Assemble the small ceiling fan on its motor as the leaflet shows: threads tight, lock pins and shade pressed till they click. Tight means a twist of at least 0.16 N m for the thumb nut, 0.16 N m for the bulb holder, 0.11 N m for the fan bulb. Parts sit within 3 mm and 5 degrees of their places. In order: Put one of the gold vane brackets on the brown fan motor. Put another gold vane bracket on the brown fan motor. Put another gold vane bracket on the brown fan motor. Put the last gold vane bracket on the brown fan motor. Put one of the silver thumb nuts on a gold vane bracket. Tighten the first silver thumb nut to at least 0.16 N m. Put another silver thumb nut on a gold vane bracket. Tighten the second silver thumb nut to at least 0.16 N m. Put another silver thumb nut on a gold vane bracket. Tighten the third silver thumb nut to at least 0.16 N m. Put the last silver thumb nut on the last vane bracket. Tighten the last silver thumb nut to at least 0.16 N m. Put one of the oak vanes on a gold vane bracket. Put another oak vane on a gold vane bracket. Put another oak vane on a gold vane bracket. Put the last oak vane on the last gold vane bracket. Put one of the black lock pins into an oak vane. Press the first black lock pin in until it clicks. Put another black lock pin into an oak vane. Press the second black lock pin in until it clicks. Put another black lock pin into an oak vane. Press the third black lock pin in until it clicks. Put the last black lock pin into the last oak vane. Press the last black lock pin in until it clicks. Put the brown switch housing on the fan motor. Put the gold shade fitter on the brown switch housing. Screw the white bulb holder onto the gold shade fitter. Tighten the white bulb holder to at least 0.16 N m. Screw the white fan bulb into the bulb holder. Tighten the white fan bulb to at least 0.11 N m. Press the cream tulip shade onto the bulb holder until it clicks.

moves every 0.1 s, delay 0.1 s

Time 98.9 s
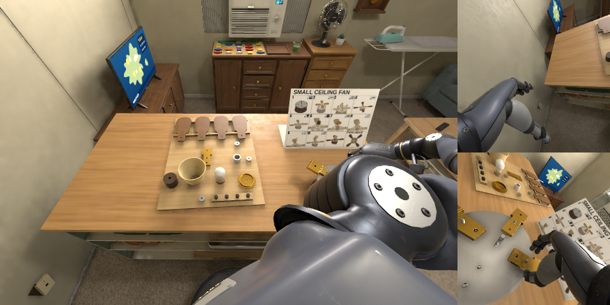C550 R627642349501600501426500568044t515517624i523576626m506576625r490541565l478539559e622563268 L384571240500600500565500424096t515512623i521394624m504394625r487393622l472396602e392548145 E460550

hold
hold
R500500500 L500503499
Re501498500 L500507500e500505500
Re501501499 L500512500e499511501
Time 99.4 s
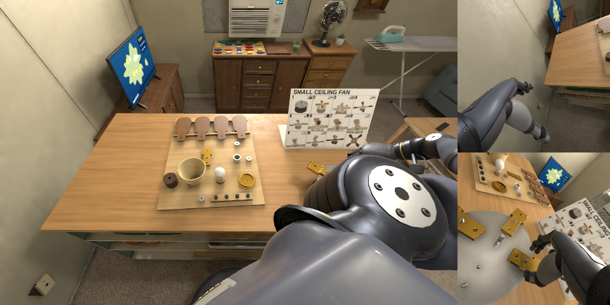C550 R627642349501600501426500568044t515517624i523576626m506576625r490540566l478539559e622563267 L384571240500600500565500424096t515512623i521394624m504394625r487393622l472396602e392548145 E460550

Re501505497 L500515500e499516501
Re501506496 L499517500e500517500
Re501507496 L500519500e500519501
Re500508496 L500519500e499519501
